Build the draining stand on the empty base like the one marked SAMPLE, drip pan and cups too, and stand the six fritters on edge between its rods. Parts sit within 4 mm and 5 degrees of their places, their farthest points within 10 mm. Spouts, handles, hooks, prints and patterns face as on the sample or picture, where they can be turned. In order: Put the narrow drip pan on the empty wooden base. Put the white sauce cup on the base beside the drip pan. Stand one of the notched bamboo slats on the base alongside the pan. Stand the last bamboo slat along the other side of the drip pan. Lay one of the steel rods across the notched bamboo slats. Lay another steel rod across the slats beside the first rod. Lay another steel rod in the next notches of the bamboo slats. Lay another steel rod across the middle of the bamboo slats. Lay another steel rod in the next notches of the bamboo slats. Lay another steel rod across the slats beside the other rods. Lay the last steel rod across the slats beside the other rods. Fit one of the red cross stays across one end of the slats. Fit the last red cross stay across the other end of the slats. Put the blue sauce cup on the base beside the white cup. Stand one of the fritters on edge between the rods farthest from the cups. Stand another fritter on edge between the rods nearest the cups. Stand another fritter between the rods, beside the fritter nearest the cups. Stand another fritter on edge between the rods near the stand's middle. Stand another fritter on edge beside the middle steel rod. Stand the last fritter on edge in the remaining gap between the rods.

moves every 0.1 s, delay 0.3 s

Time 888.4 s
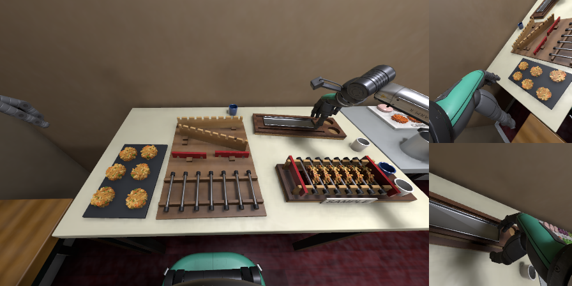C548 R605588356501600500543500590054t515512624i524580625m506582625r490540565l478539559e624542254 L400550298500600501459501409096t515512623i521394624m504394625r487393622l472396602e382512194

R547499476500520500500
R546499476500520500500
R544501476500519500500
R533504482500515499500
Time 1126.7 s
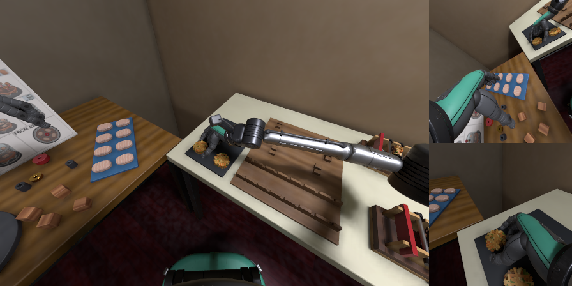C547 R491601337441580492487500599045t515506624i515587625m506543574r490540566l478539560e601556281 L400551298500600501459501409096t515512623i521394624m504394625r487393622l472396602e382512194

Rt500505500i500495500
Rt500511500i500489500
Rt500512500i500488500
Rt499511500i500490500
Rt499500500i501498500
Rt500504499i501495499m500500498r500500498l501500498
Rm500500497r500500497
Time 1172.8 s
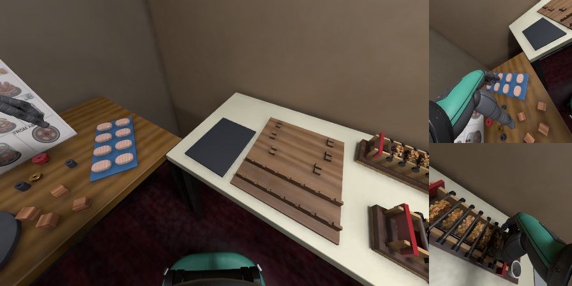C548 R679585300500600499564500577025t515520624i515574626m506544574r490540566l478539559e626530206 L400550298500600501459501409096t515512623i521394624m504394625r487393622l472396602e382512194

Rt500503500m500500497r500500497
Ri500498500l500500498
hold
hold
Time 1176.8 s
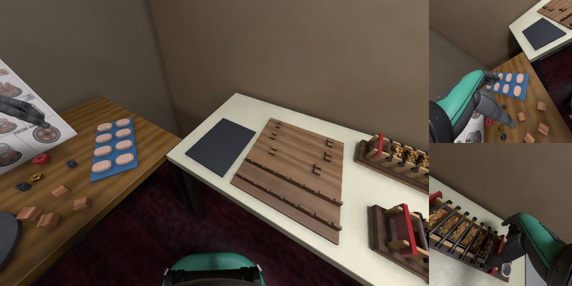C547 R681574301500600499564500577068t515490624i515602625m506544574r490541566l479539559e626530207 L400551298500600501459501409096t515512623i521394624m504394625r487393622l472396602e382512194

R517471512
R512480508
R506489504
hold
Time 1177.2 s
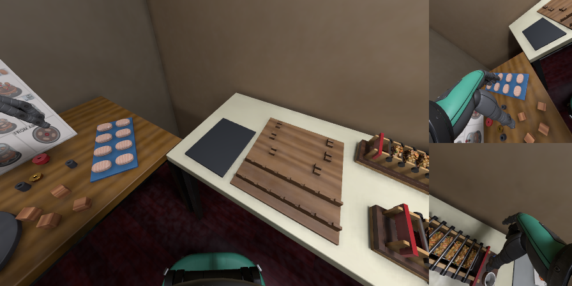C548 R691558307499600499564501577072t515488623i515605624m506544574r490541566l479539559e629530222 L400550298500600501459501409096t515512623i521394624m504394625r487393622l472396602e382512194

R501499500
hold
hold
hold
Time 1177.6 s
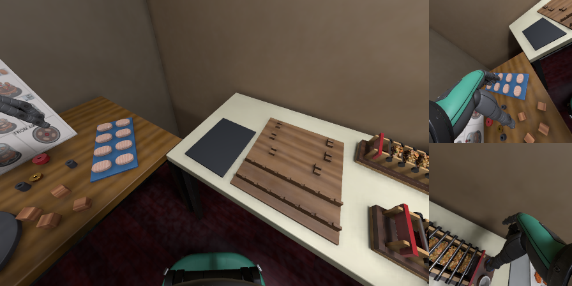C548 R693555308500600499564501577072t515488623i515605624m506544574r490541566l479539559e629530225 L400550298500600501459501409096t515512623i521394624m504394625r487393622l472396602e382512194

hold
hold
hold
hold
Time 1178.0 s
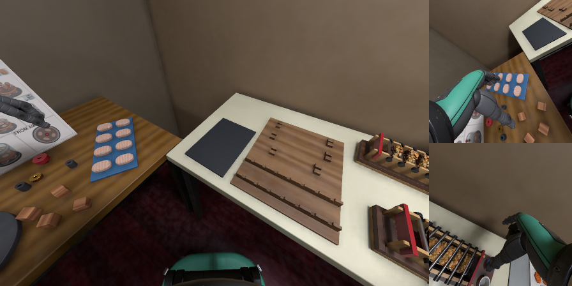C548 R693555308500600499564500577072t515488623i515605624m506544574r490541566l479539559e629530225 L400550298500600501459501409096t515512623i521394624m504394625r487393622l472396602e382512194

hold
hold
hold
hold
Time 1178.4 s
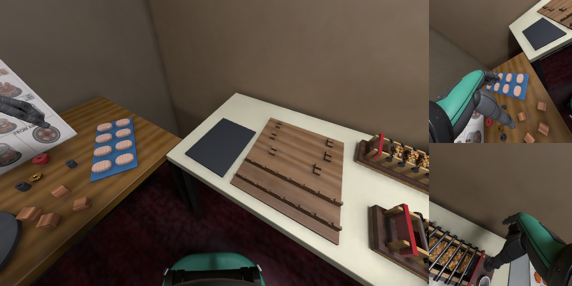C548 R693555308500600499564500577072t515488623i515605624m506544574r490541566l479539559e629530225 L400550298500600501459501409096t515512623i521394624m504394625r487393622l472396602e382512194

hold
hold
hold
hold
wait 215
done
